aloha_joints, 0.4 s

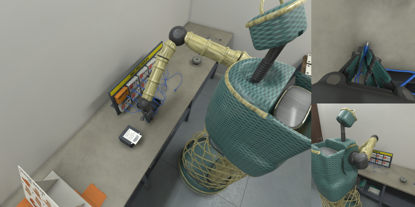R joints 106 -14 51 98 -74 -51 11, 529 264 821, 0 -9 -100, 100 -3 0, 10. Torso joints 710. Base. Camera 13 668 1912, 43 -41 -81, -72 -69 -4
[1.857, -0.241, 0.885, 1.706, -1.295, -0.896, 0.188, 0.09, 0.710, 0.000, 0.000, 0.000]

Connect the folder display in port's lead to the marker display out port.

[1.876, -0.234, 0.897, 1.717, -1.280, -0.903, 0.183, 0.00, 0.711, 0.000, 0.000, 0.000]
